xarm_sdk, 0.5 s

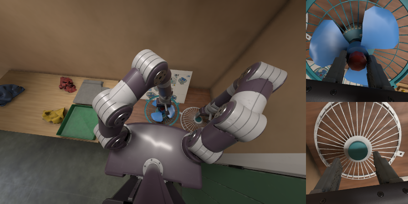R 302 -332 114, -1 0 -100, -1 100 0, 63. L 313 -24 160, 0 1 -100, -11 99 1, 42. Base. Camera 4 6 866, 45 6 -89, 13 -99 0
right.set_servo_cartesian([302.4, -331.6, 114.2, 179.8, -0.4, -179.5])
right.set_gripper_position(569)
left.set_servo_cartesian([313.2, -24.0, 159.9, 179.7, -0.1, -173.6])
left.set_gripper_position(379)
base.move(0.0, 0.0, 0.0)

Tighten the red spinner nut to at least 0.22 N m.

right.set_servo_cartesian([302.4, -331.5, 114.2, 179.9, -0.4, -179.5])
left.set_servo_cartesian([312.7, -23.4, 160.5, 179.8, -0.1, -111.9])
base.move(0.1, 0.0, 0.0)
